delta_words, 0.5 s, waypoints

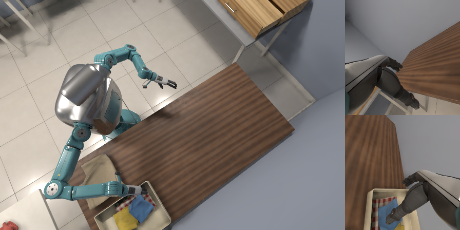R -217 1231 -105, -7 99 -12, 99 6 -13, 96, tips 15 -10 124, 21 104 125, 4 105 126. L -27 1298 616, 41 91 -7, -89 42 17, 96, tips 16 10 124, 21 -104 125, 4 -104 126. Base. Camera 1487, 0 96 29, 100 0 0

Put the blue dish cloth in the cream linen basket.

R left 12 up 14 away 31 tipaway 2 cw 20 tipright 7t500500500i500500500m500500500 L right 0 cw 1 tipleft 1t500499500i500500500m500501500 B500500500
